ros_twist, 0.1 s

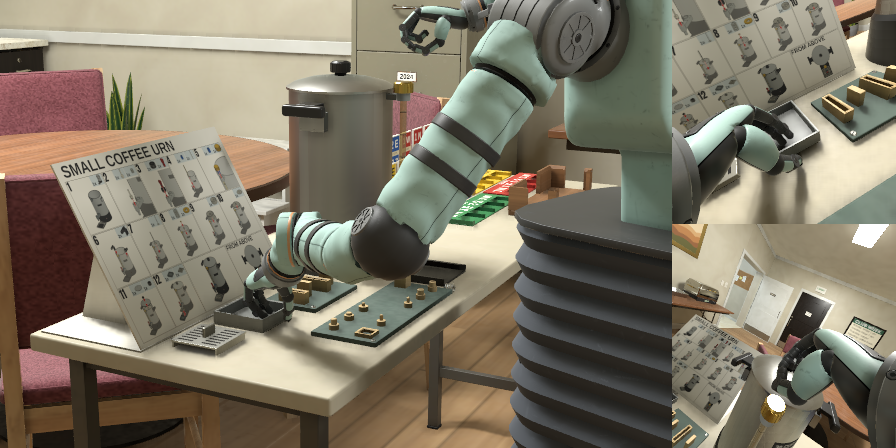R 557 -81 403, 21 58 -79, 79 38 49, 0, tips 14 33 89, 16 43 91, 6 37 57. L 502 265 19, 15 -41 -90, -94 -33 0, 24, tips 13 -21 105, 20 -57 105, 5 -57 105. Base. Camera -718 1245 548, 72 -65 -24, -67 -74 0

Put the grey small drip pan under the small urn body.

right_twist: {linear: {x: 0.000, y: 0.000, z: 0.000}, angular: {x: 0.00, y: 0.00, z: 0.00}}
right_gripper: {position: 0.000}
right_thumb: {thumb_x: 0.000, thumb_y: 0.000, thumb_z: 0.000}
right_index: {index_x: 0.000, index_y: 0.000, index_z: 0.000}
right_middle: {middle_x: 0.000, middle_y: 0.000, middle_z: 0.000}
left_twist: {linear: {x: 0.000, y: 0.000, z: 0.000}, angular: {x: 0.00, y: 0.00, z: 0.00}}
left_gripper: {position: 0.013}
left_thumb: {thumb_x: 0.000, thumb_y: 0.000, thumb_z: 0.000}
left_index: {index_x: 0.000, index_y: 0.000, index_z: 0.000}
left_middle: {middle_x: 0.000, middle_y: 0.000, middle_z: 0.000}
cmd_vel: {linear: {x: 0.000, y: 0.000}, angular: {z: 0.00}}
